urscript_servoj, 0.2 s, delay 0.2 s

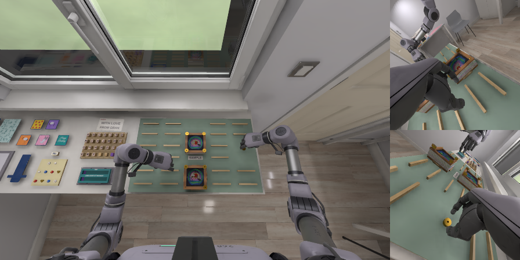R joints 8 31 72 -110 90 78, 407 -305 44, 0 5 -100, 0 100 5, 18, tips 15 24 124, 22 69 126, 5 44 74, -11 40 66, -27 38 59. L joints -8 18 111 -122 102 95, 285 148 108, -1 -4 -100, 18 98 -4, 26, tips 15 -18 125, 23 -74 126, 5 -44 74, -11 -40 66, -27 -38 60. Torso joints 667. Base. Head 0 69. Camera 216 0 814, 36 0 -93, 0 -100 0
servoj([0.1439, 0.5422, 1.2494, -1.9177, 1.5705, 1.3604]) # right
rq_move(208) # right
set_thumb([0.015, 0.024, 0.124]) # right
set_index([0.022, 0.069, 0.126]) # right
set_middle([0.005, 0.044, 0.074]) # right
set_ring([-0.011, 0.040, 0.066]) # right
set_little([-0.027, 0.038, 0.059]) # right
servoj([-0.1312, 0.3090, 1.9389, -2.1235, 1.7836, 1.6611]) # left
rq_move(186) # left
set_thumb([0.015, -0.018, 0.125]) # left
set_index([0.023, -0.074, 0.126]) # left
set_middle([0.005, -0.044, 0.074]) # left
set_ring([-0.011, -0.040, 0.066]) # left
set_little([-0.027, -0.038, 0.060]) # left
set_torso([0.667])
set_base([0.000, 0.000, 0.0000])
set_head([0.0017, 1.1984])

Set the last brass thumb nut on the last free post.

servoj([0.1489, 0.5214, 1.1940, -1.9416, 1.5474, 1.3138]) # right
rq_move(209) # right
set_index([0.023, 0.069, 0.126]) # right
set_middle([0.005, 0.043, 0.073]) # right
set_ring([-0.012, 0.040, 0.066]) # right
set_thumb([0.014, -0.018, 0.125]) # left
set_middle([0.005, -0.044, 0.073]) # left
set_ring([-0.011, -0.040, 0.065]) # left
set_little([-0.027, -0.038, 0.059]) # left
set_base([0.000, 0.000, -0.0001])
set_head([-0.0008, 1.1981])
